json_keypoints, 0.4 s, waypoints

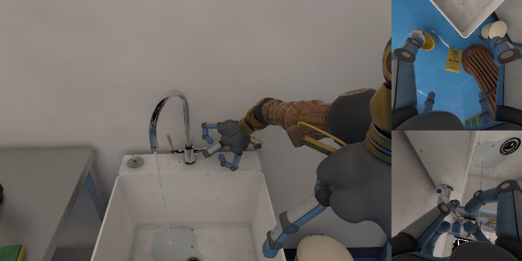R 774 -583 942, 67 -14 -73, 52 79 32, 17, tips 0 -2 180, 34 0 132, 0 34 132, -34 0 132. L 588 -20 1256, 0 0 -100, 0 -100 0, 195, tips 0 110 179, 110 0 179, 0 -110 179, -110 0 179. Camera 788 209 1641, 3 -80 -60, -100 -1 -4
{"right": {"points": [694.2, -567.0, 1030.1, 764.7, -597.9, 936.2, 783.8, -568.8, 948.2], "thumb": [0.0, -2.1, 179.6], "index": [34.1, 0.1, 131.9], "middle": [0.2, 34.3, 131.8], "ring": [-33.9, 0.1, 132.1]}, "left": {"points": [588.0, -19.9, 1376.2, 587.8, -127.5, 1256.1, 587.8, 87.9, 1256.3], "thumb": [0.0, 109.8, 178.8], "index": [109.8, 0.0, 178.8], "middle": [0.0, -109.9, 178.8], "ring": [-109.8, 0.0, 178.8]}}

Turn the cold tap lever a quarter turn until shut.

{"right": {"points": [698.1, -600.0, 1055.9, 770.2, -629.3, 963.1, 786.9, -603.7, 973.6], "thumb": [0.0, 2.5, 177.4], "index": [34.0, 0.3, 132.0], "middle": [0.2, 34.6, 131.6], "ring": [-34.0, 0.1, 132.0]}, "left": {"points": [587.8, -20.0, 1376.0, 587.8, -127.7, 1256.0, 587.8, 87.7, 1256.0]}}
